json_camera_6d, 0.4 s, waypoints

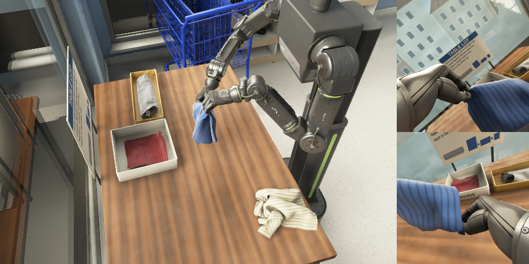R 36 -87 1404, 25 95 -18, -94 28 20, 0, tips 11 32 105, 16 42 105, 4 39 106, -11 38 102, -23 40 92. L 33 -92 1220, -46 56 69, 88 25 39, 0, tips 13 -30 105, 17 -41 105, 4 -40 105, -11 -38 102, -24 -51 91. Base. Camera 1906, -3 -67 -74
{"right": {"position": [0.036, -0.087, 1.404], "rotation": [-0.237, -0.117, -0.965, -0.939, 0.284, 0.196], "gripper": 0.000, "thumb": [0.011, 0.032, 0.105], "index": [0.016, 0.042, 0.105], "middle": [0.004, 0.039, 0.106], "ring": [-0.011, 0.038, 0.102], "little": [-0.023, 0.040, 0.092]}, "left": {"position": [0.033, -0.092, 1.220], "rotation": [-0.044, -0.790, 0.611, 0.885, 0.253, 0.391], "gripper": 0.000, "thumb": [0.013, -0.030, 0.105], "index": [0.017, -0.041, 0.105], "middle": [0.004, -0.040, 0.105], "ring": [-0.011, -0.038, 0.102], "little": [-0.024, -0.051, 0.091]}, "base": [0.000, 0.000, 0.000]}

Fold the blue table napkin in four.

{"right": {"position": [0.024, -0.132, 1.387], "rotation": [-0.009, -0.011, -1.000, -0.980, 0.198, 0.007], "gripper": 0.000, "thumb": [0.015, 0.053, 0.097], "index": [0.016, 0.029, 0.100], "middle": [0.004, 0.033, 0.102], "ring": [-0.010, 0.039, 0.102], "little": [-0.023, 0.040, 0.092]}, "left": {"position": [0.025, -0.074, 1.224], "rotation": [0.025, -0.814, 0.580, 0.876, 0.298, 0.380], "gripper": 0.000, "thumb": [0.016, -0.054, 0.095], "index": [0.016, -0.026, 0.098], "middle": [0.004, -0.034, 0.102], "ring": [-0.011, -0.038, 0.102], "little": [-0.023, -0.051, 0.091]}, "base": [0.000, 0.000, 0.000]}
